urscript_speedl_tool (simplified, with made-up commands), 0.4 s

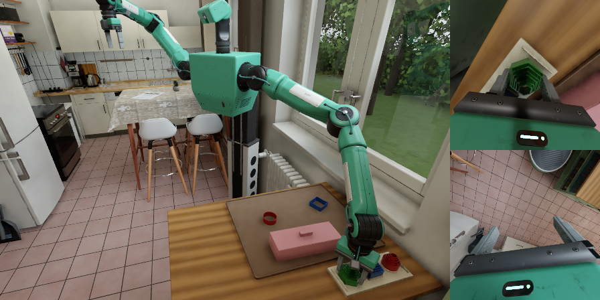R -555 48 1289, 0 100 0, 75 0 -66, 110. L 399 724 503, 1 100 0, -70 0 72, 59. Base. Camera 757, -1 45 89, 100 2 0

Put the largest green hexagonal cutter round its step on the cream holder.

right: speedl(in_tool([0.000, 0.000, 0.000, 0.00, 0.00, 0.00]), a=5)
right: rq_move(0)
left: speedl(in_tool([0.000, -0.002, -0.001, -0.02, 0.01, 0.02]), a=5)
left: rq_move(83)
set_base([0.000, 0.000, 0.000])
